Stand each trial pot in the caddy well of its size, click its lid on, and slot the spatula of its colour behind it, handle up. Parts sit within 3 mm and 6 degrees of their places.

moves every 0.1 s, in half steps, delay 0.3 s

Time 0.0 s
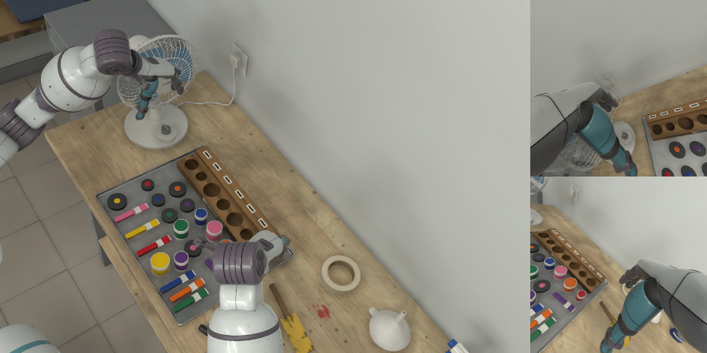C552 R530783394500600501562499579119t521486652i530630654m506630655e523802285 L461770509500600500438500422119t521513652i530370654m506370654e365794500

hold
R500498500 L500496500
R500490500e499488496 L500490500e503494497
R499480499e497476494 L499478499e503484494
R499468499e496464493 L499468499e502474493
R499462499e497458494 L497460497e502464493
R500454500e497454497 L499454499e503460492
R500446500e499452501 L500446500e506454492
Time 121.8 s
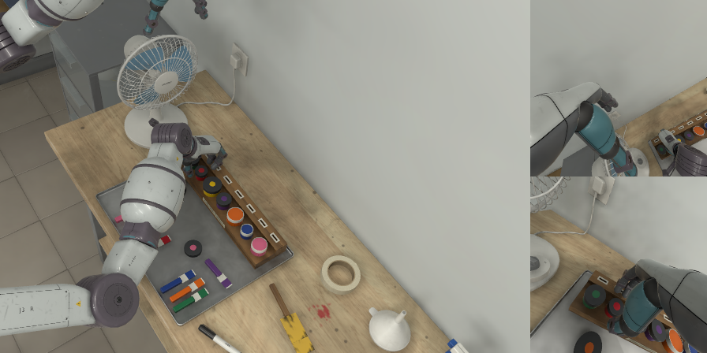C552 R491824499497600501581502558056t521519653i534596655m509596654e447785370 L473702510500600499420500440119t521514652i530370654m506370654e372726504

R481484489502464501500
R478490486502462501500
R476494485500462500500
R473496486500462500500
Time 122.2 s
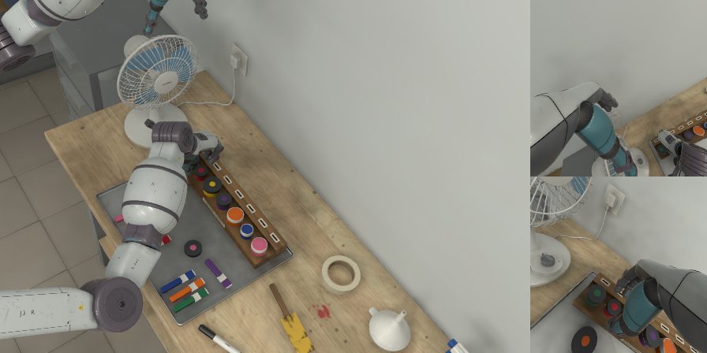C552 R489820498498600500572502569056t521519653i534596655m509596654e450783367 L473702510500600499420500440119t521514652i530370654m506370654e372726504

R473498486500462500500
R473502486501462503500
R476506485501462503500
R476510485502462501500e511494478
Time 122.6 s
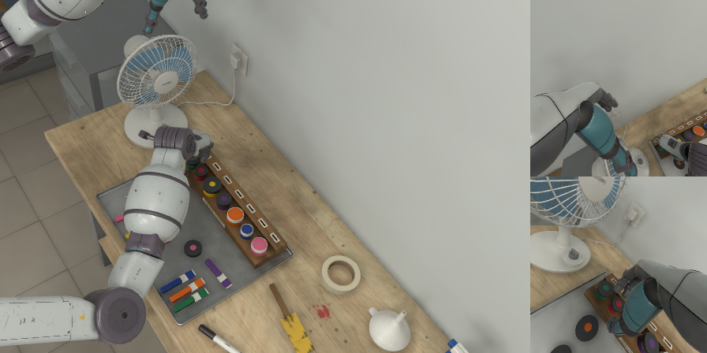C552 R485818496498600500551501586056t521519653i534596655m509596654e453783361 L473702510500600499420500440119t521514652i530370654m506370654e372726504

R477514488500462500500
R479516488500462500500
R483520490499462502500
R486526492499462502500
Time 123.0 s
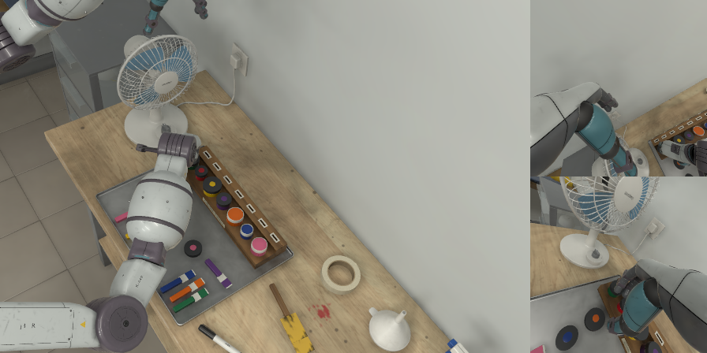C552 R479819493499600500527500596056t521519653i534596655m509596654e454782356 L473702510500600499420500440119t521514652i530370654m506370654e372726504

R489528495501462503500
R490528497502462501500
R493528496500464500500
R495528497500466500500
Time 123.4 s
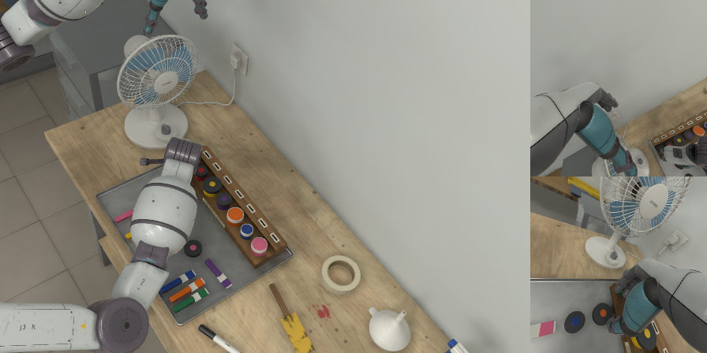C552 R475823491500600499497500600056t521519653i534596655m509596654e455782355 L473702510500600499420500440119t521514652i530370654m506370654e372726504

R498528499500472500500
R501528498500480500500
R500522500500488500500
R498514499
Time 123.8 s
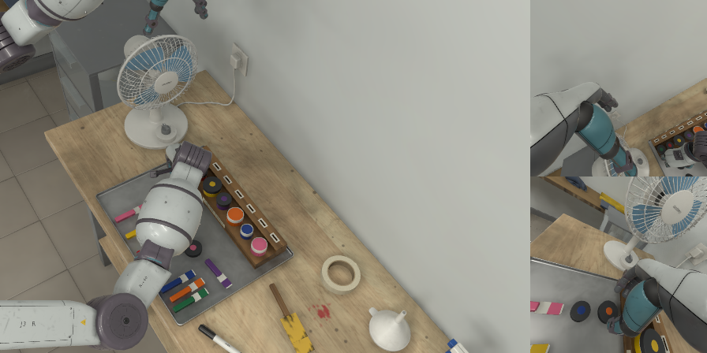C552 R474829490500600500472500596056t521519653i534596655m509596654e454782357 L473702510500600500420500440119t521514652i530370654m506370654e372726504

R498506499
hold
hold
hold
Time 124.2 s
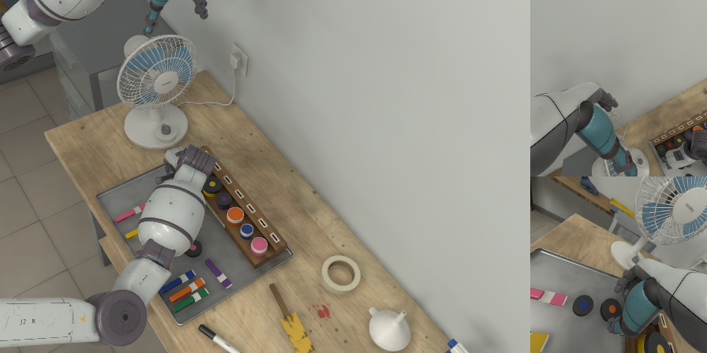C552 R474833490500600500465500594056t521519653i534596655m509596654e453782359 L473702510500600500420500440119t521514652i530370654m506370654e372726504

R502518501
R502534501497502501500
R500540500
R500530500
R501516498
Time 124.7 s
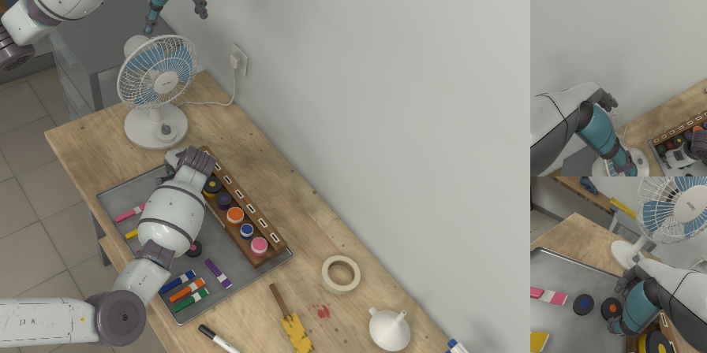C552 R474835490500600500465500594056t521519653i534596655m509596654e453783359 L473702510500600500420500440119t521514652i530370654m506370654e372726504

hold
Ri499500500
R500504500
hold
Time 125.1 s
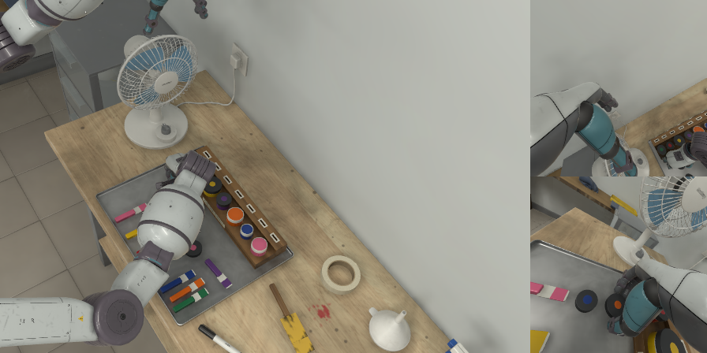C552 R474840490499600499466501594056t521519653i534596655m509596654e451785360 L473702510500600500420500440119t521514652i530370654m506370654e372726504

Rt500505500i500496500m500497500
Rt500506500i500495500m500495500
hold
Rt500505500i500495500m500495501
Rt500500499i500494500m500501500
hold
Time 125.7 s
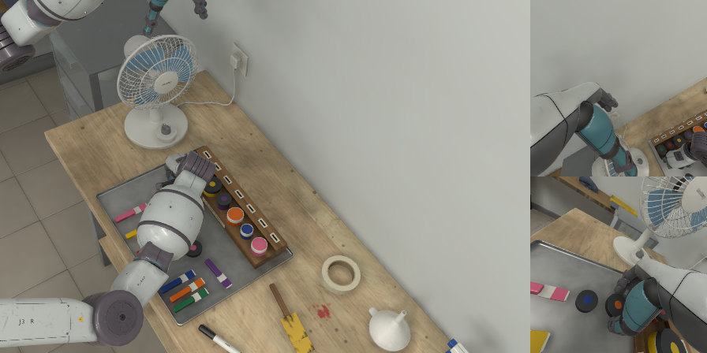C552 R474840490499600500466500594053t521522654i534596655m509594654e451785360 L473702510500600499420500440119t521514652i530370654m506370654e372726504

Rt500501500i500499500m500499500
Rt500506500i500498500m500496500
Rt500508499i499497499m500495499
hold
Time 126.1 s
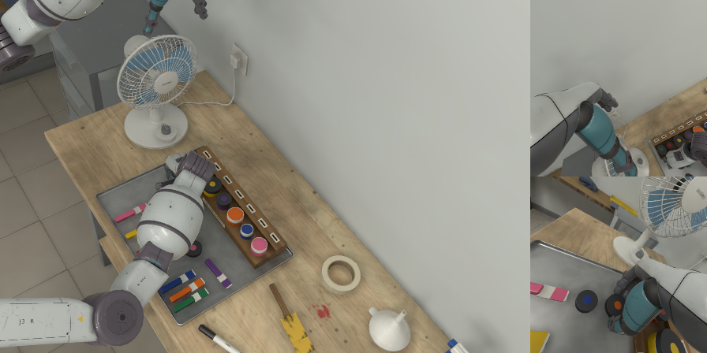C552 R474840490499600500466500594050t521522653i534592655m509593654e451785360 L473702510500600499420500440119t521514652i530370654m506370654e372726504

R501496498i499496499
R501480498
R504462498500506500500
R507448497501514498500
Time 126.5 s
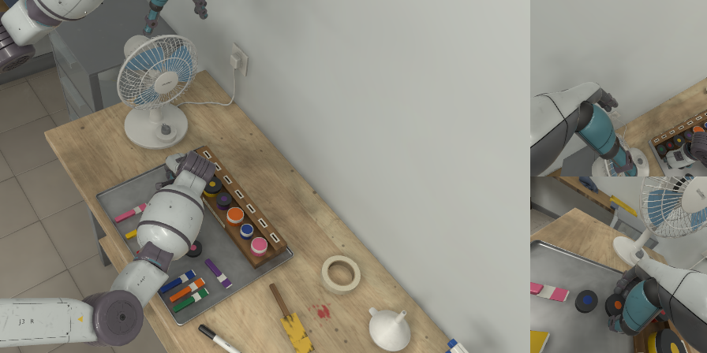C552 R474840490499600500466500594048t521524653i534592655m509592655e451785360 L473702510500600499420500440119t521514652i530370654m506370654e372726504

R511446493500524500500e519484472
R516446489500532500500e520484468
R527448483500538500500
R533454480500538500500
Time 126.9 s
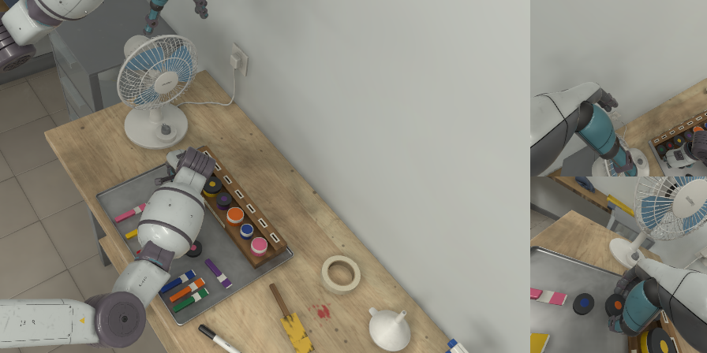C552 R475833489500600500470500595048t521523653i533592654m509592654e453783358 L473702510500600499420500440119t521514652i530370654m506370654e372726504

R539462475500538500500
R543470472500538500500
R549476469500538500500
R551484470500538500500
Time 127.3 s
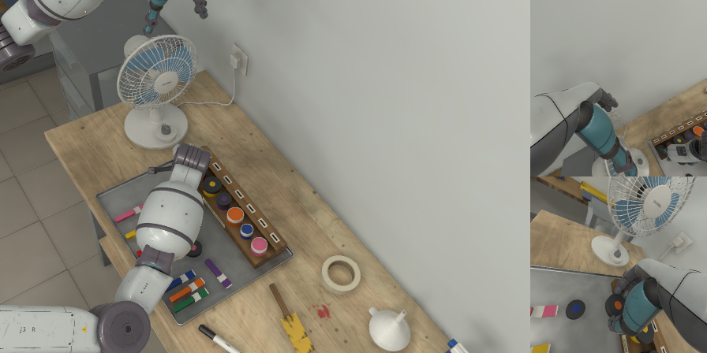C552 R480823486500600500494500600048t521523653i533592654m509592654e457780352 L473702510500600499420500440119t521514652i530370654m506370654e372726504

R550492467500538500500
R550496467501538498500
R553498467499538497500
R552500468498538499500
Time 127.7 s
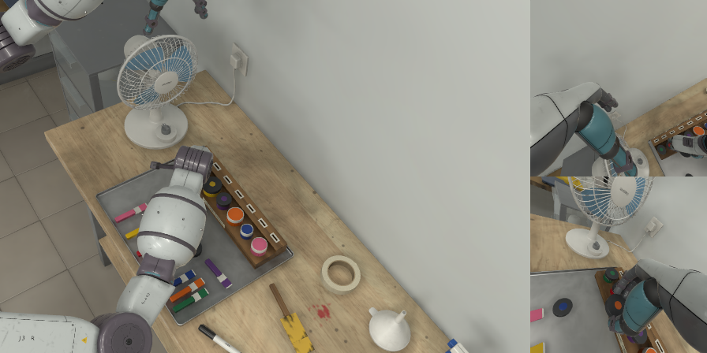C552 R489818480499600500521500598048t521523653i533592654m509592654e458780345 L473702510500600499420500440119t521514652i530370654m506370654e372726504

R553500467498538499500
R552502468501538498500
R552504468501538498500
R550508467498538499500e501500491
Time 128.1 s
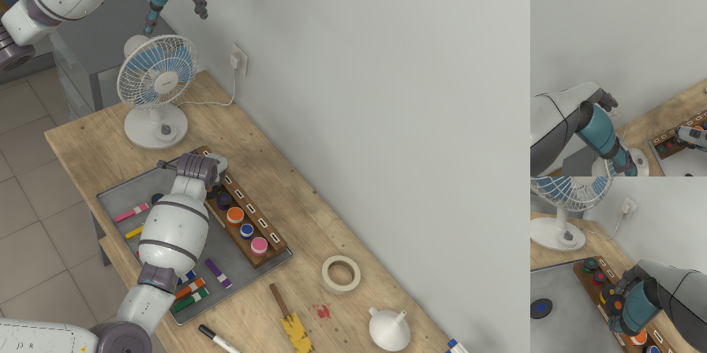C552 R499817474499600500546501589048t521523653i533592654m509592654e459780341 L473702510500600499420500440119t521514652i530370654m506370654e372726504

R548512468498538499500e501500494
R543514472498534499500
R535518477498526499500
R525520485499516497500
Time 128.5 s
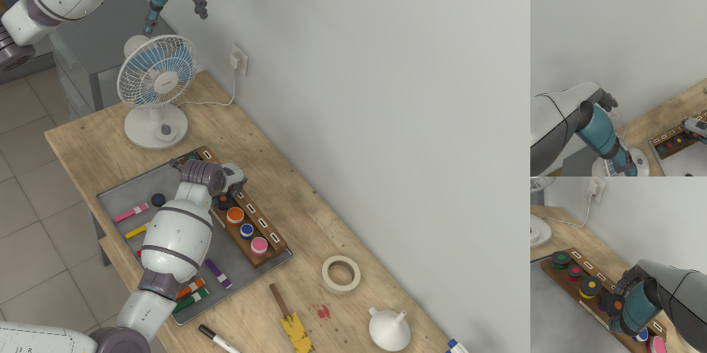C552 R510818467499600500568500573048t521523653i533592654m509592654e458781339 L473702510500600499420500440119t521514652i530370654m506370654e372726504

R515518490
R505512496
R503504499
R499502502500500500500
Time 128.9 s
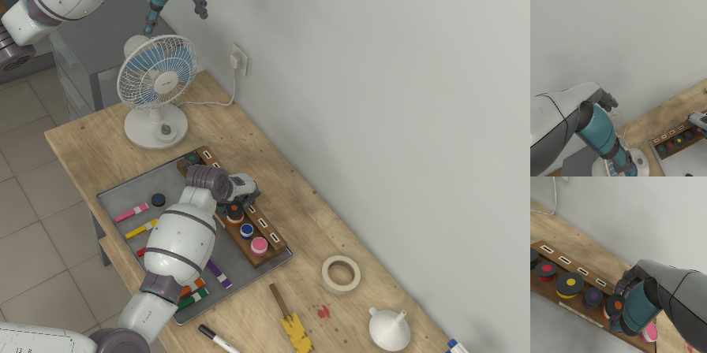C552 R517820463499600500580501559048t521523653i533592654m509592654e458782338 L473702510500600499420500440119t521514652i530370654m506370654e372726504

hold
hold
hold
R502506501
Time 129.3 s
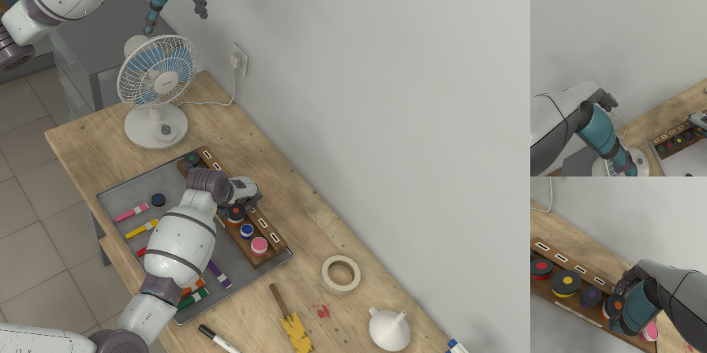C552 R518823462500600500581500558048t521523653i533592654m509592654e458782338 L473702510500600500420500440119t521514652i530370654m506370654e372726504

R502514501
R499518502
R499516502
R500512500
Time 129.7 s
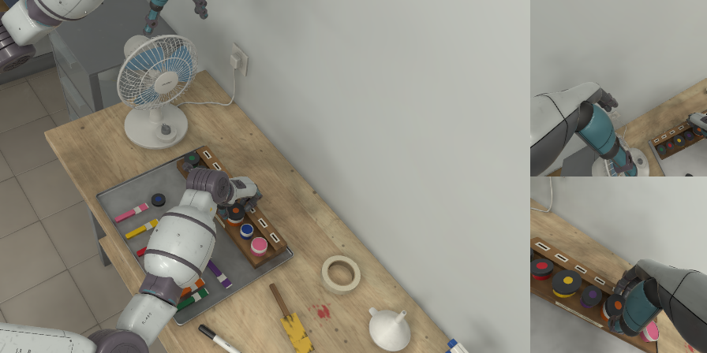C552 R518823462500600500581500558048t521523653i533592654m509592654e458783338 L473702510500600500420500440119t521514652i530370654m506370654e372726504

R500512500
R500508500
hold
hold
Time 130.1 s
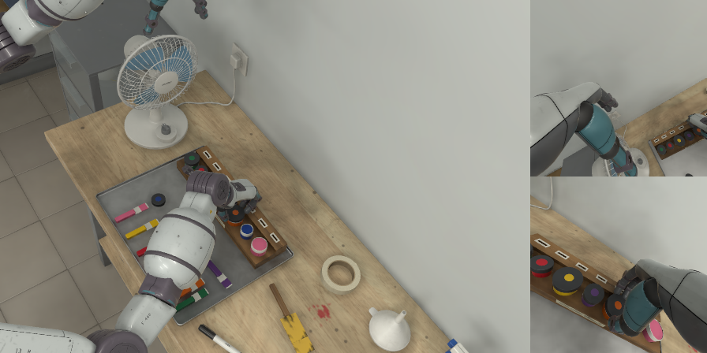C552 R518826462500600500581500558048t521523653i533592654m509592654e457784338 L473702510500600499420500440119t521514652i530370654m506370654e372726504

R498504499t502508500i500496500m499495499
R500506500t502514498i500493499m499492498
R500512500t502520497i500490499m499490498
R500516500m500490497
R498520499
R500522500
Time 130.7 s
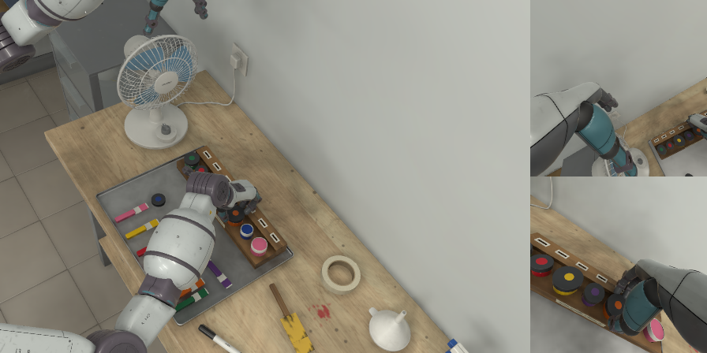C552 R519827462500600500581500558046t522524653i534591655m509591654e457784338 L473702510500600499420500440119t521514652i530370654m506370654e372726504

R500522500
R498518499499500502500
R498510499
R500500500
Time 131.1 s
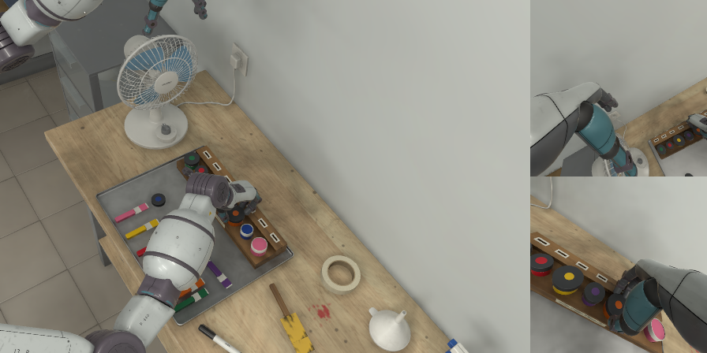C552 R519828462500600501581500558046t521524653i534591655m509591653e456784338 L473702510500600499420500440119t521514652i530370654m506370654e372726504

R500494500
R500488500
hold
hold
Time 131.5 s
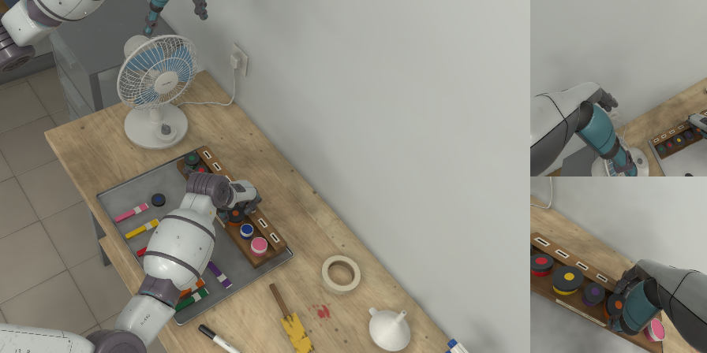C552 R518827462499600500581500558046t521525653i534591655m509591654e456784339 L473703510500600499420499440119t521514652i530370654m506370654e372727504

hold
hold
hold
R500500500
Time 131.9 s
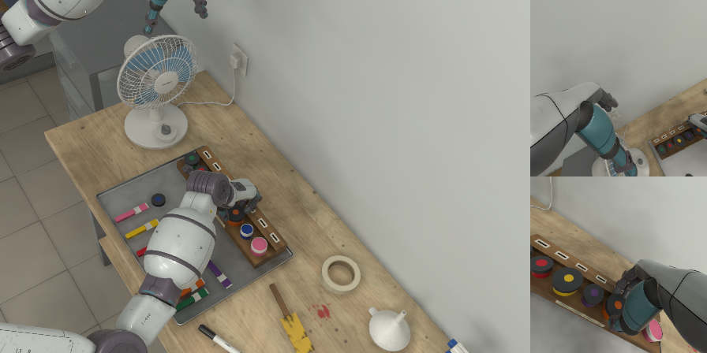C552 R518826462499600500581500558046t521524653i535591655m509591654e457784338 L473702510500600500420500440119t521514652i530370654m506370654e372726504

hold
Rt501518496m500491498
R498506499t501516497i498492498m500492499
R500512500t501515498i498493499m500493499
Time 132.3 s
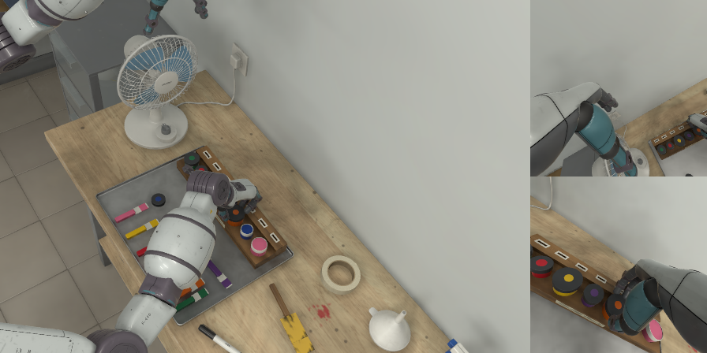C552 R519826462499600500581500558046t521524653i535591655m509591654e457784338 L473702510500600500420500440119t521514652i530370654m506370654e372726504

R500514500t501513498i499494499
hold
Rt501513498m500494499
Rt501512498
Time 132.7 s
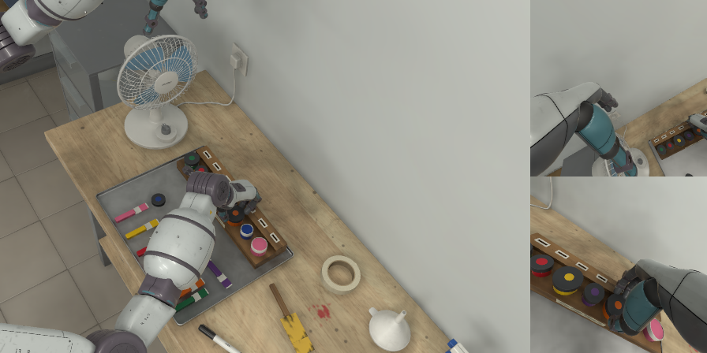C552 R518827462499600500581500558046t521524653i534591655m509591654e457784338 L473702510500600500420500440119t521514652i530370654m506370654e372726504

Ri499495499
R500502500t500506499i499497499m500497499
Rt500501500i500499500m500499500
Rt500499500i500501500m500501500
hold
Rt500499500i500501500m500501500
Rt500499500i500501500m500501500
Rt500497500i500504500m500504500
Rt500497500m500504500
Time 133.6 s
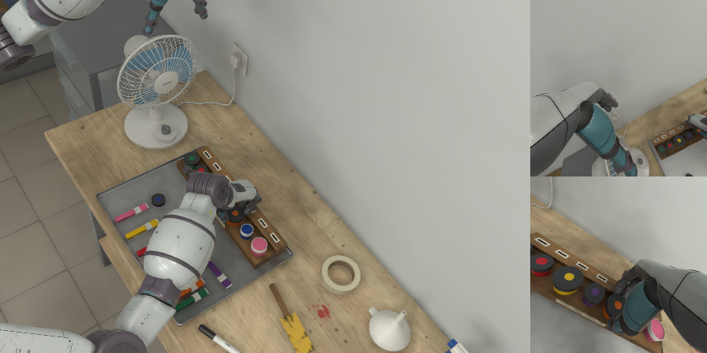C552 R518827462499600500581500558050t521522653i534593655m509593655e456784338 L473702510500600499420500440119t521514652i530370654m506370654e372726504

Rt500498500m500503500
Rm500500499
R500490500t500501500i500499500m500499500
R500474500
R488462504500496500500e509484496
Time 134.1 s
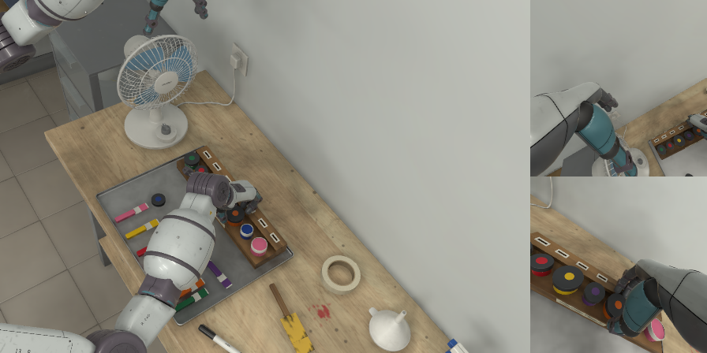C552 R518827462499600500581500558056t521519653i534596655m509597655e456785338 L473702510500600499420500440119t521514652i530370654m506370654e372726504

R466462510500488500500e509486494
R437470518500478500500e503494490
R410482525499472502500e498504492
R395490530499468502500
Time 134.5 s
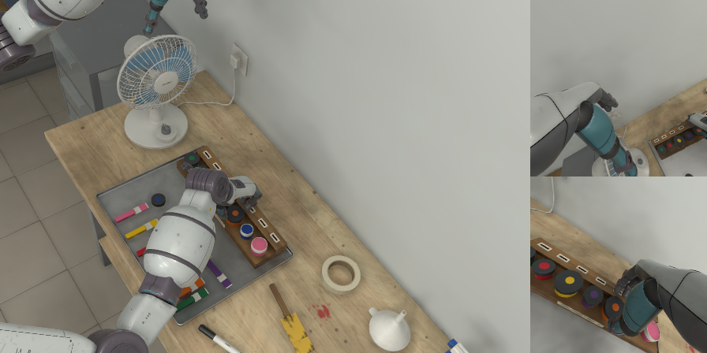C552 R517822463500600500580500560055t521520653i534595655m509596655e457783338 L473702510500600500420500440119t521514652i530370654m506370654e372726504

R391494532499466502500
R391498532501464503500
R390502531501464503500
R391510530499464502500
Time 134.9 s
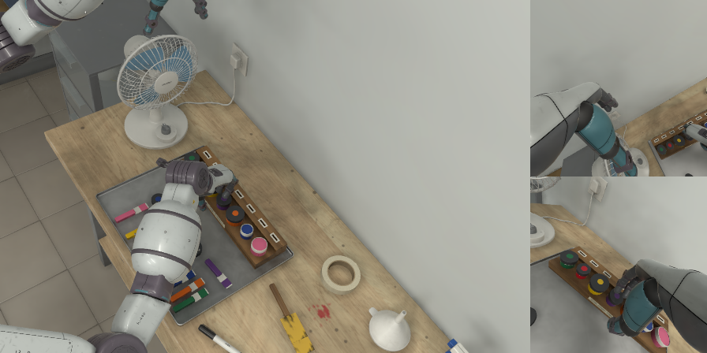C552 R499818468500600500567500574055t521520653i534595655m509596655e457783337 L473702510500600499420500440119t521514652i530370654m506370654e372726504

R392518531500464500500
R400534530500466500500e489516510
R413552524501468503500
R439560516501474503500
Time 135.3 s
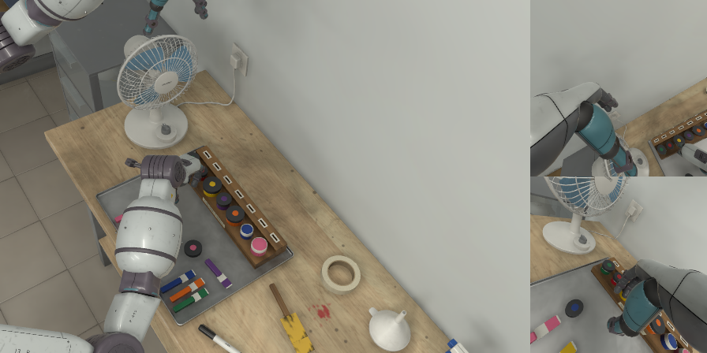C552 R480818473500600500549500587055t521520653i534595655m509596655e455786337 L473702510500600499420500440119t521514652i530370654m506370654e372726504

R467556508501482503500
R488540504499490502500
R497522501
hold
